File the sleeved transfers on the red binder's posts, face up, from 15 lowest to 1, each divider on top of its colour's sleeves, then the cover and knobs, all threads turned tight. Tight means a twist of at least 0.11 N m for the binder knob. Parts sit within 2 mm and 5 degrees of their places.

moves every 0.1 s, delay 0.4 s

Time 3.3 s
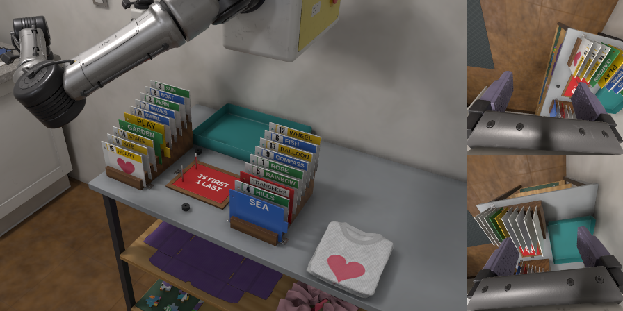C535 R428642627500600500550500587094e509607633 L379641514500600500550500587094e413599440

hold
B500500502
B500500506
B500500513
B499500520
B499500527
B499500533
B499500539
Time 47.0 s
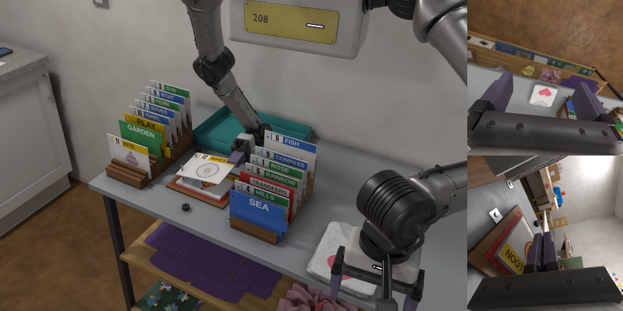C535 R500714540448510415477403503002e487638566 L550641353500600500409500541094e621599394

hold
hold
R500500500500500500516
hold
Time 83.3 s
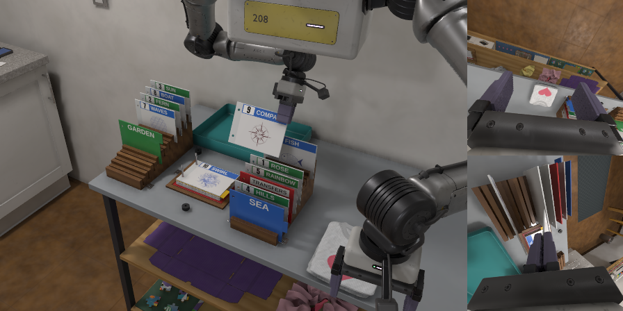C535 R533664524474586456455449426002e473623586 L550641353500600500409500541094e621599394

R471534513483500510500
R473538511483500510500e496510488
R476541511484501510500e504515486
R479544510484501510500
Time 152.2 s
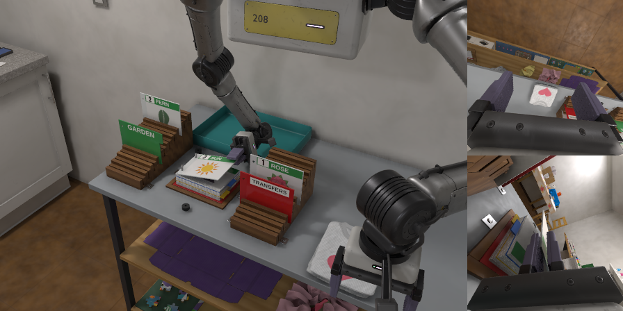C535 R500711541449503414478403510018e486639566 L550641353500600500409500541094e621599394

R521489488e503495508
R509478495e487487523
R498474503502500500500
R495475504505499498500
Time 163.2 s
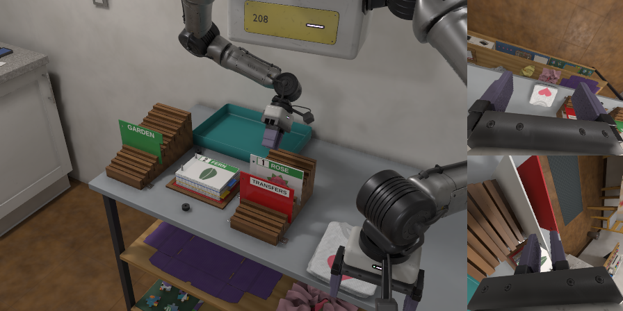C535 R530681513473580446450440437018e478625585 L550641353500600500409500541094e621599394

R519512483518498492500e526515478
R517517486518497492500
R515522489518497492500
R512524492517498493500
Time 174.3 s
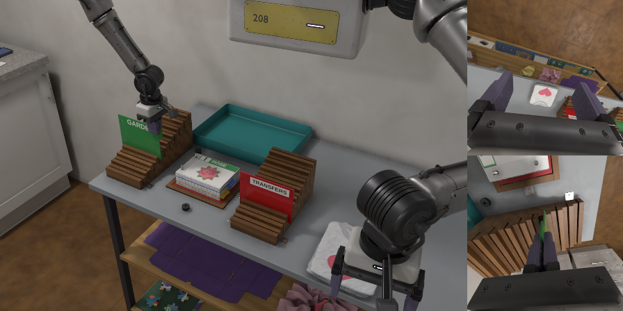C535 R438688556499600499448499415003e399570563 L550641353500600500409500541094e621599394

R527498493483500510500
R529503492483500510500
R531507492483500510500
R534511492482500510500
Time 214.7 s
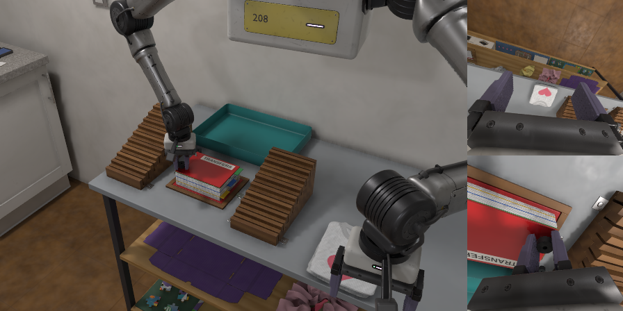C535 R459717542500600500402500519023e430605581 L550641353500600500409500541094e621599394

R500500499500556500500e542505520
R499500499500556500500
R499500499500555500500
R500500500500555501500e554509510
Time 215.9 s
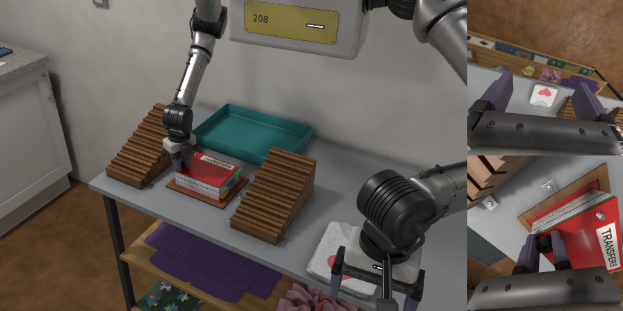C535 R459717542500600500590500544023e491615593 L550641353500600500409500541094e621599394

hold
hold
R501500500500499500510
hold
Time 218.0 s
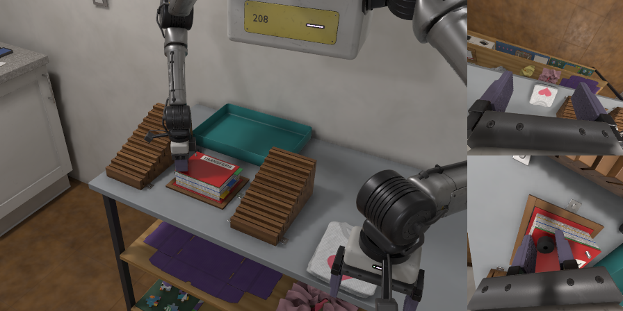C535 R460717542499600500477500597033e452608593 L550641353500600500409500541094e621599394

R500500499500446500500
R500500500500446500500
R500500500500445500500
R500500500500445500500
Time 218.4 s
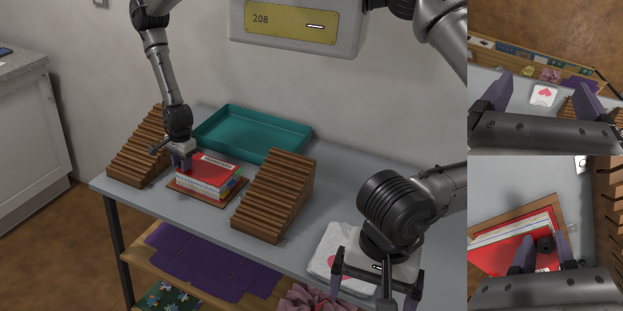C535 R459717542500600500413500550033e435606585 L550641353500600500409500541094e621599394

R500500500501446500500
R500500500501446500500
R500499499500445500500
R500500500500445500500
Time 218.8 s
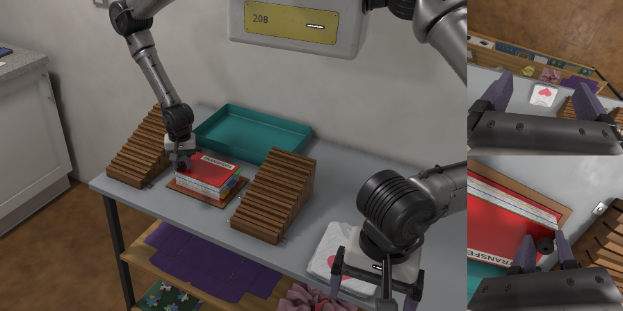C535 R459717542500600499404500471033e424605576 L550641353500600500409500541094e621599394

R500500500500446500500
R500500500500446500500
R500500500500445500500
R500500500500445500500
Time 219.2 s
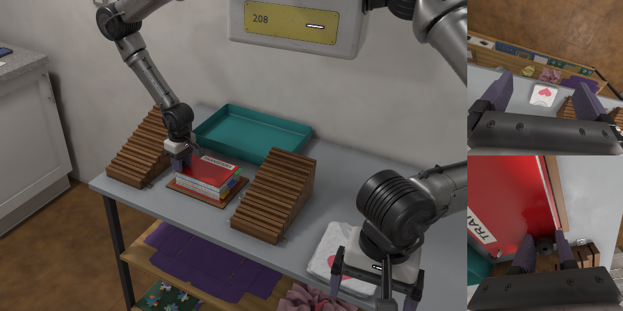C535 R459717542500600500455500411033e418606568 L550641353500600500409500541094e621599394

R500500500500445500500
R500500500501446500500
R500500500501445500500
R501500499500445500500e493502481
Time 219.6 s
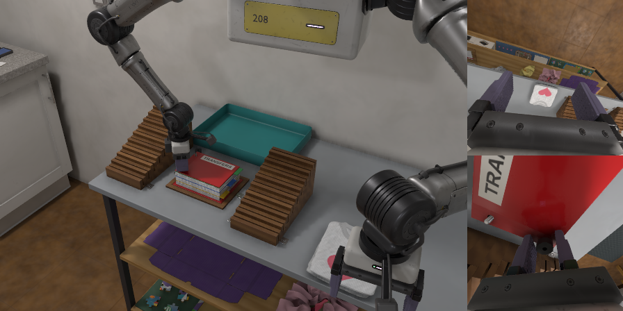C535 R459717542500600499534500406033e414606562 L550641353500600500409500541094e621599394

R501500500500445500500
R500500500500445500500
R500500500500445500500
R500500500500449500500
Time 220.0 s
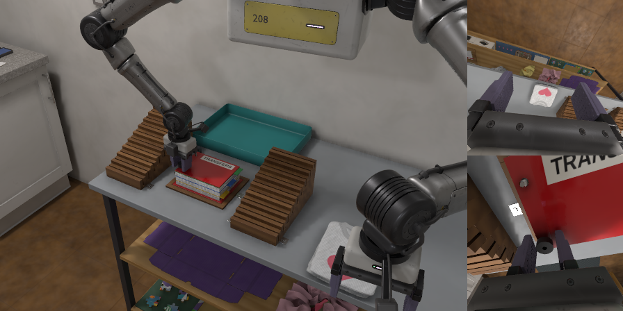C535 R459717542500600500591500460033e410607555 L550641353500600500409500541094e621599394

R500500500500467500500
hold
hold
hold
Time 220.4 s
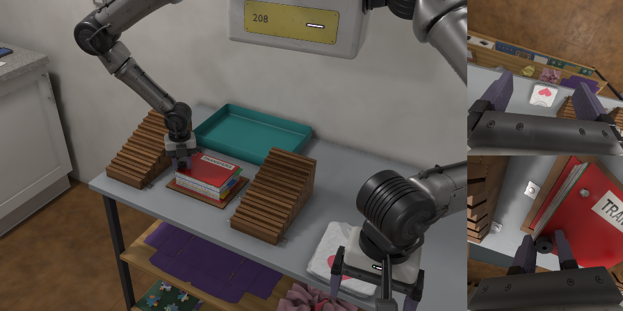C535 R459717542500600500593500537033e408608548 L550641353500600500409500541094e621599394

R500500499500500500487
hold
hold
hold
hold
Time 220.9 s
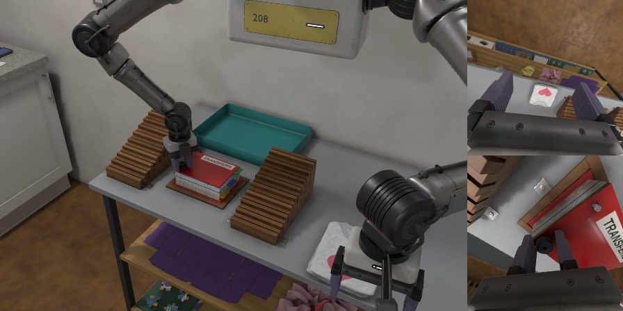C535 R459717542500600500589500546033e408608547 L550641353500600500409500541094e621599394

hold
R500500500500502500500
R500501500500508500494
R500501500500517500500
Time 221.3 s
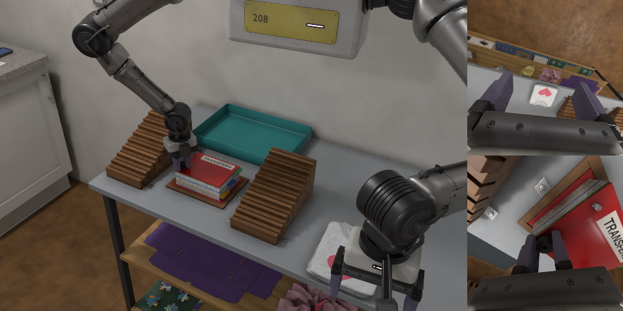C535 R459717542500600500589500546024e408608547 L550641353500600500409500541094e621599394

R500501500500533500500
R500501500500548500500
R501501500500556500500
R501501500500557500500
R501501500500557499500
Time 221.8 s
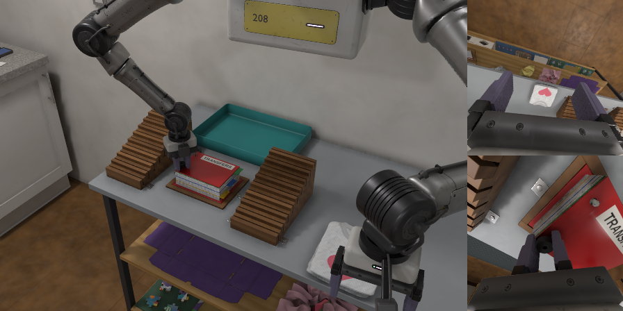C535 R459717542500600500595500530023e409607549 L550641353500600500409500541094e621599394

R501501500500557499500
R501501500500557500500
R502501500500557500500
R502501500500556500500
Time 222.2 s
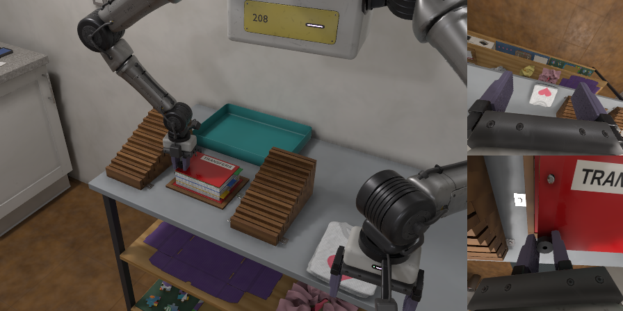C535 R459717542499600500588500452023e411607556 L550641353500600500409500541094e621599394

R502501499499556500500
R502501499499557500500e509500514
R502501499500557500500
R502501499500557499500
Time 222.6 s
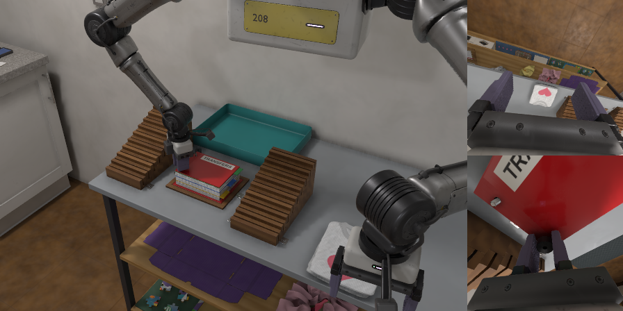C535 R459717542500600500525500403023e415606563 L550641353500600500409500541094e621599394

R502501499499557500500
R501501499499557500500
R501501499500556500500
R501501499500557500500
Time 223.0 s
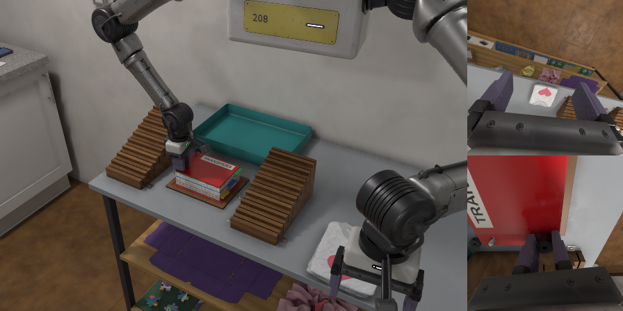C535 R459717542500600500446500416023e419606569 L550641353500600500409500541094e621599394

R501501499499556500500
R500501499499556500500
R500501499500557500500
R500501499500557500500
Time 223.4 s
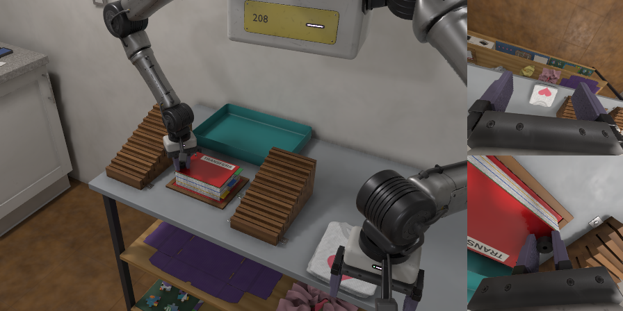C535 R459717542500600500401500484023e426606578 L550641353500600500409500541094e621599394

R500501499499556500500
R500501499499556500500e540505520
R500501499500556500500
R499501500500556500500
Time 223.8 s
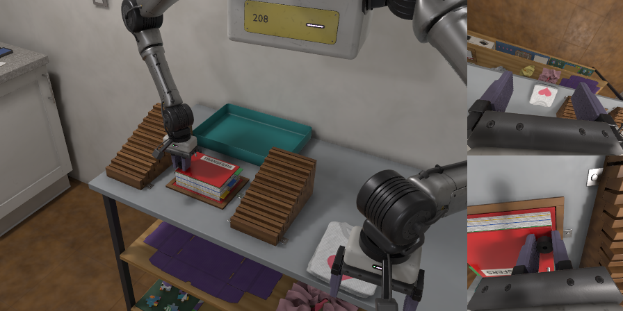C535 R459717542500600500422500562023e439606587 L550641353500600500409500541094e621599394

R499501500499556500500
R499500500500556500500e556510506
R500500500500556500500
R500500500500556500500e558512495
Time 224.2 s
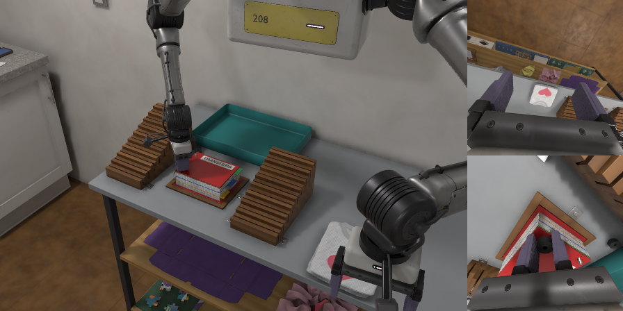C535 R459717542500600500492500600023e458609595 L550641353500600500409500541094e621599394

R500500500500555500500
R500500500500550500500e551513486
R501500500500544501500
R501501500500536500500
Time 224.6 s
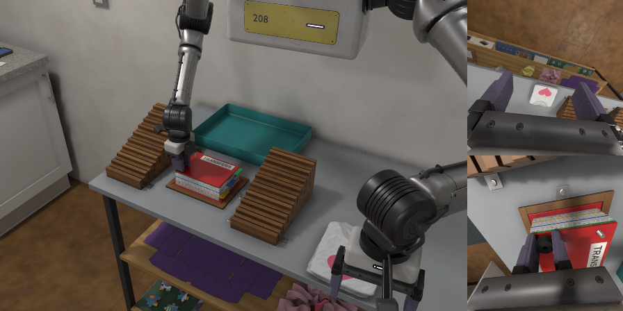C535 R459717542500600500568500573023e482613595 L550641353500600500409500541094e621599394

R501501499500528500500e525509486
R501501500501516500500
hold
R501501500500501500500
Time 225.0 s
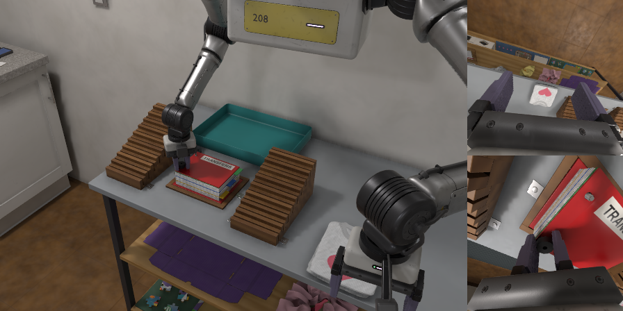C535 R459717542500600499599500512024e501618588 L550641353500600500409500541094e621599394

hold
R501501500500500500521
hold
hold
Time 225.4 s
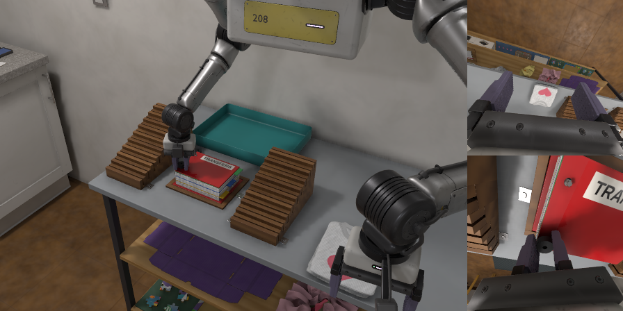C535 R459717542500600500600500492023e505620586 L550641353500600500409500541094e621599394

hold
R500500500
hold
R500497500
R500486500
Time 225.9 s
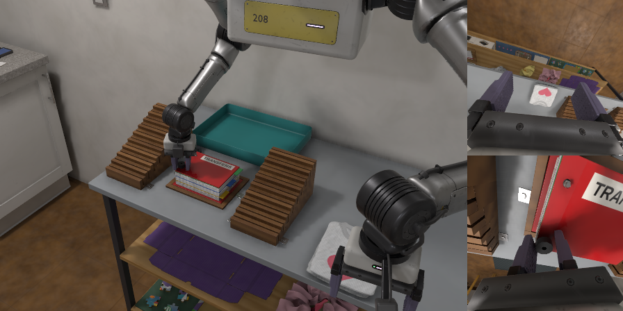C535 R460718542500600500600500492040e505620586 L550641353500600500409500541094e621599394

R500476500500496500500
R500482500500478500500e480484519
R499493500500457500500e457483524
R498499500500447500500e445484522
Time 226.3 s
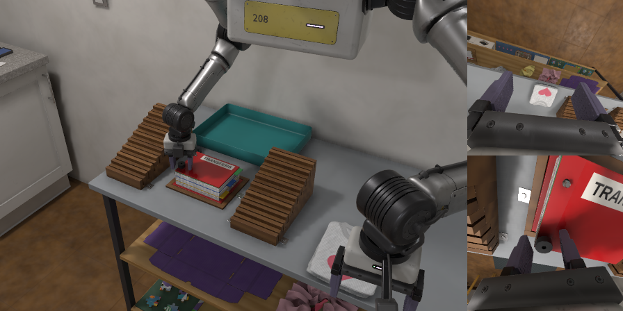C535 R459715542500600500600500492044e506618587 L550641353500600500409500541094e621599394

R500500500500445500500
R501500500500446500500e440484511
R500500500500446500500
R499500500500446499500
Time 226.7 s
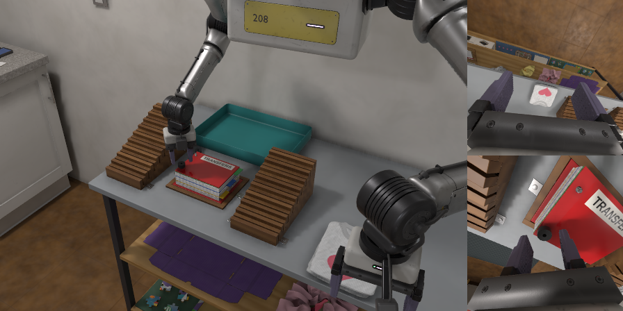C535 R459710542499600500590500543044e491612596 L550641353500600500409500541094e621599394

R500500500500446499500e441489493
R500500500500446500500
R500500500500446500500
R500500500500446500500e449493480
